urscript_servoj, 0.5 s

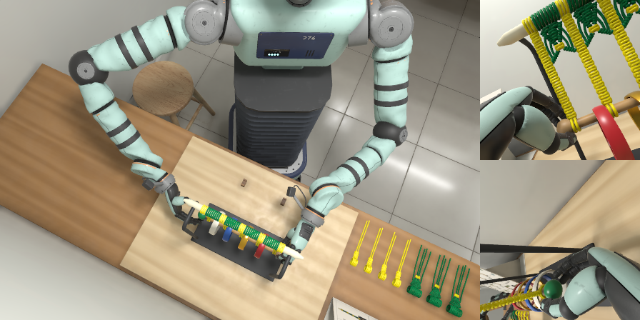R joints 58 82 -88 104 52 22 149, 515 -249 934, 33 94 13, 65 -12 -75, 33, tips 12 17 104, 18 63 106, 4 62 105. L joints 47 22 -40 89 15 -38 71, 618 -23 937, 43 -53 -73, -81 12 -57, 17, tips 13 -24 105, 18 -54 105, 3 -54 105. Torso joints 252. Base. Camera 659 -131 1895, -30 -1 -95, -1 100 0
servoj([1.0198, 1.4383, -1.5371, 1.8127, 0.9126, 0.3905, 2.5995]) # right
rq_move(151) # right
set_thumb([0.012, 0.017, 0.104]) # right
set_index([0.018, 0.063, 0.106]) # right
set_middle([0.004, 0.062, 0.105]) # right
servoj([0.8134, 0.3854, -0.7007, 1.5460, 0.2624, -0.6714, 1.2392]) # left
rq_move(200) # left
set_thumb([0.013, -0.024, 0.105]) # left
set_index([0.018, -0.054, 0.105]) # left
set_middle([0.003, -0.054, 0.105]) # left
set_torso([0.252])
set_base([0.000, 0.000, 0.0000])

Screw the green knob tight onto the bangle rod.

servoj([0.6165, 1.3087, -1.1044, 1.7494, 1.0359, 0.5660, 1.5812]) # right
set_thumb([0.012, 0.016, 0.104]) # right
set_index([0.017, 0.062, 0.106]) # right
servoj([0.8128, 0.3836, -0.7010, 1.5443, 0.2607, -0.6703, 1.2396]) # left
rq_move(247) # left
set_thumb([0.017, -0.042, 0.099]) # left
set_index([0.017, -0.043, 0.101]) # left
set_middle([0.004, -0.049, 0.103]) # left
set_base([0.000, 0.000, 0.0001])
